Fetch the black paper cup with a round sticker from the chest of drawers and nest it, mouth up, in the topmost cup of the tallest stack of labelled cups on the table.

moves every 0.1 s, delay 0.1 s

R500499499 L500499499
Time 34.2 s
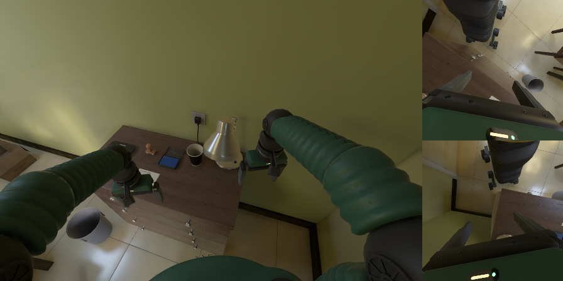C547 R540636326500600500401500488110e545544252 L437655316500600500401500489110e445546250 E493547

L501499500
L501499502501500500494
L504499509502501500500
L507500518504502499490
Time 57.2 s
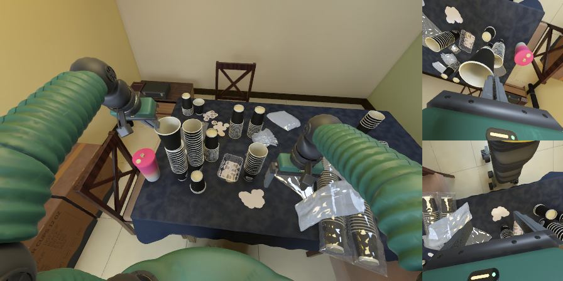C549 R561635315500600500401500511110e549543241 L455600363512588545401508511005e449544254 E506549

L522498547
L522500547502500501500
L520500544
L517500535
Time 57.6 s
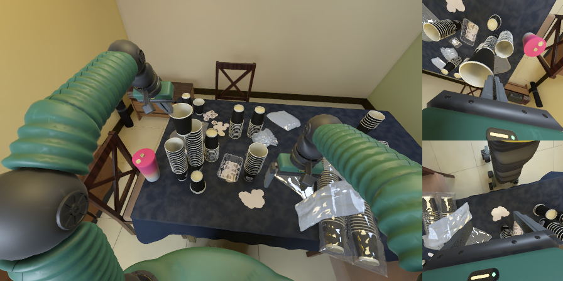C549 R561635314500600500401500511110e549543240 L464600382511588545401507510005e451549273 E506549

L513500526501500500500
L508499515
L504498506
L501498501
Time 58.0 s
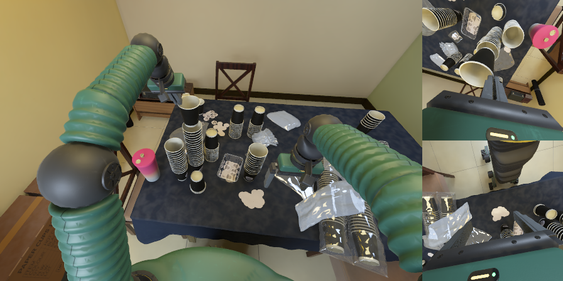C549 R561635314500600500401500511110e549543240 L468601390511588546401506510005e452553281 E506549

hold
hold
hold
L500500499
L500503498
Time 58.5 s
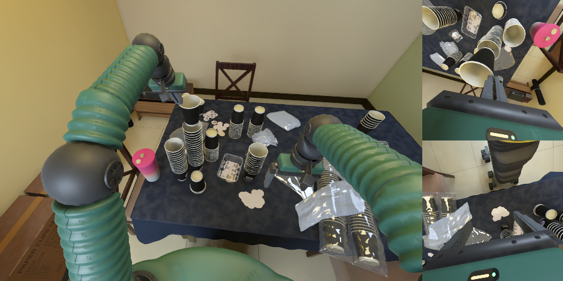C549 R561635314500600500401500511110e549543240 L468601390511588546401507510005e453553281 E506549

L499512497
L499520496
L499526497
L500530498
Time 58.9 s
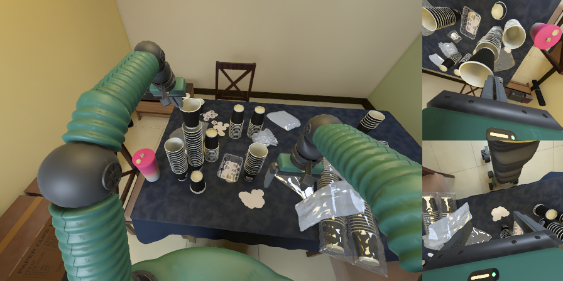C549 R561635314500600500401500511110e549543240 L468609389511588546401507511005e452552280 E506549

L500532499
L500531499
L499527498
L499522498
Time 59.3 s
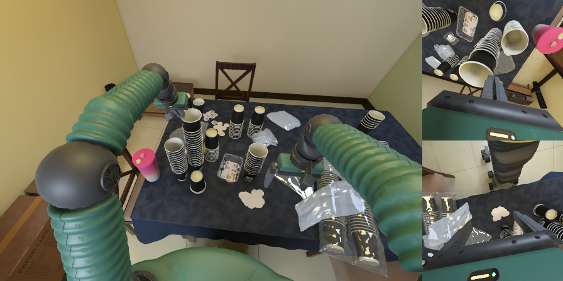C549 R561635314500600500401500511110e549543240 L468621389511588546401507511005e452553280 E506549

L500516498
L500511499
L500506499
L500503499
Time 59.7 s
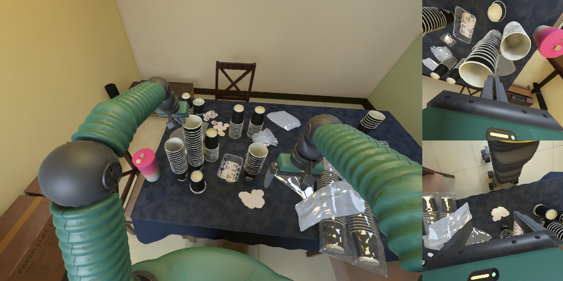C549 R561635314500600500401500511110e549543240 L468628389511588546401507511005e452553281 E506549

L500500499
hold
hold
L500498499500500500531
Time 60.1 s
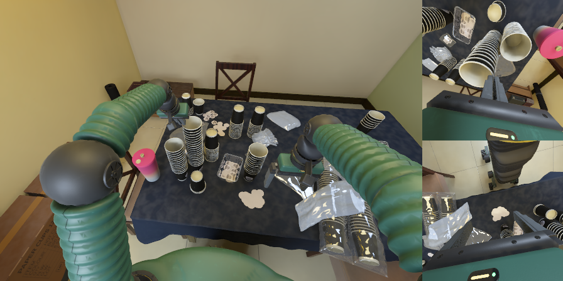C549 R561635314500600500401500511110e549543240 L468629389511588546401507511005e452553281 E506549

hold
hold
L500499498
hold
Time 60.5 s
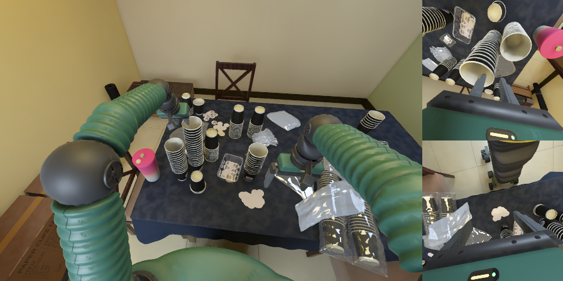C549 R561635314500600500401500511110e549543240 L468629389511588546401507510036e452553281 E506549

hold
L500497499
L499495498
L499488496500500500515
L498479492
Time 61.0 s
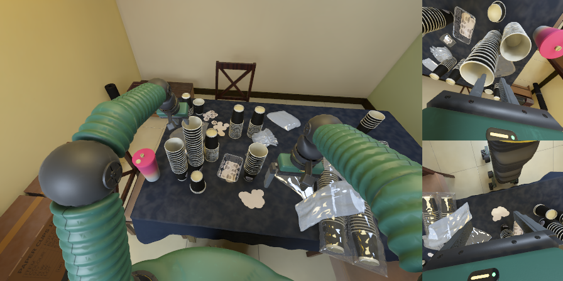C549 R561635314500600500401500511110e549543240 L468626388511588546401507511050e452553280 E506549

L497470484500500500530
L494463474
L490465463500500500531
L487474455
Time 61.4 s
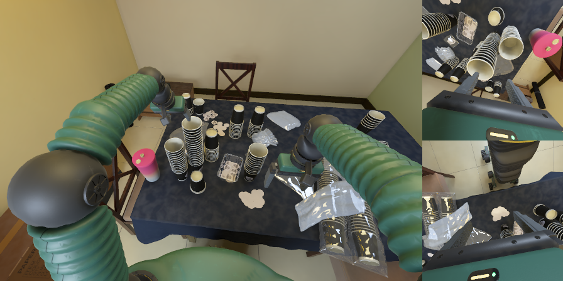C549 R561635314500600500401500511110e549543240 L465614379511588546401506511087e451548269 E506549

L487484455500500500521
L489490462
L492494473
L496497485
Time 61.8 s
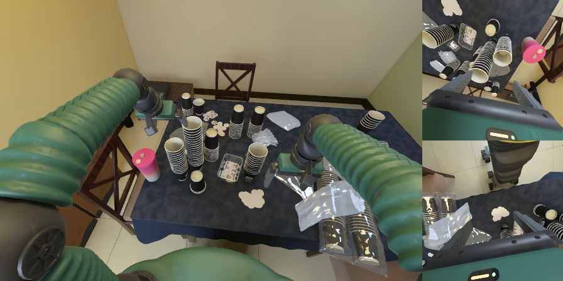C549 R561635315500600500401500511110e549543241 L461609364511588547401506511108e450544254 E506549

L498498493
hold
hold
L500499499
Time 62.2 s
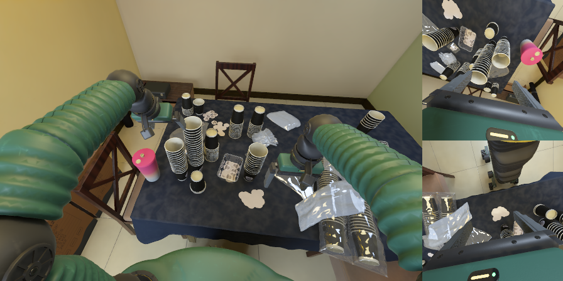C549 R561635315500600500401500511110e549543241 L460609363511588546401506511108e450543253 E506549

hold
hold
hold
hold
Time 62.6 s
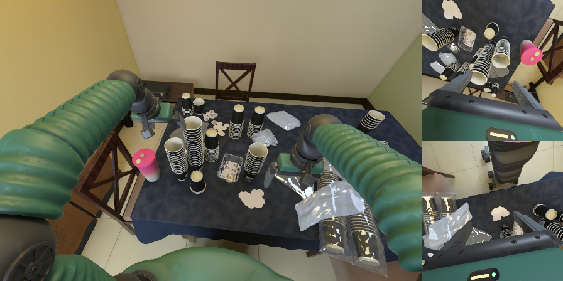C549 R561635315500600500401500511110e549543241 L460609363511588546401506511108e450543253 E506549

hold
hold
hold
hold
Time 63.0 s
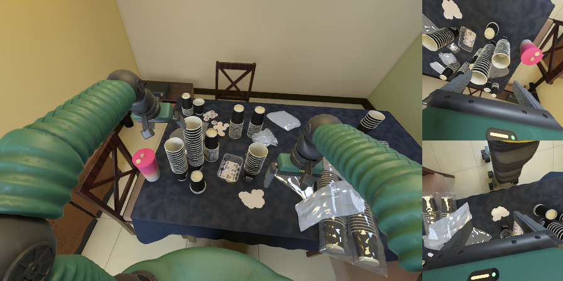C549 R561635315500600500401500511110e549543241 L460609363511588546401506511108e450543253 E506549

done
